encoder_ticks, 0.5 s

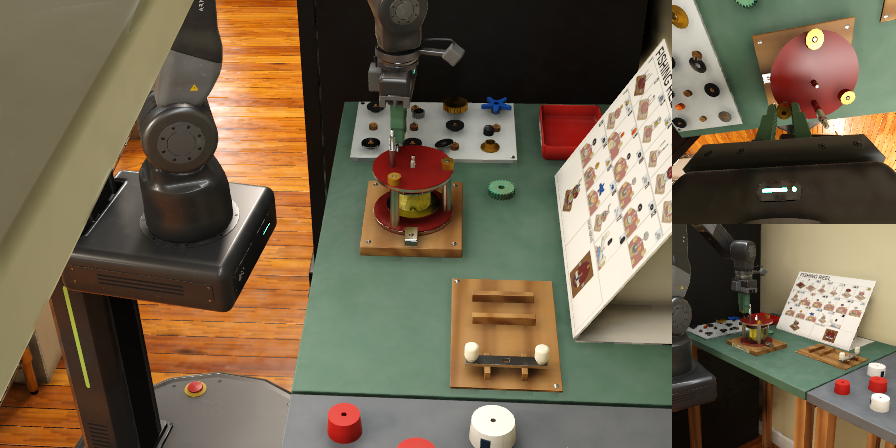R joints -30 16 107 0 56 -157, 392 114 137, 0 0 -100, 10 -99 0, 20. Torso joints 464. Base. Camera 729 -1367 1041, -24 78 -58, 96 26 -4
1712,2235,3270,2051,2687,266,20,464,0,0,2048

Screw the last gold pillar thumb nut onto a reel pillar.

1713,2235,3278,2051,2680,220,0,464,0,0,2048
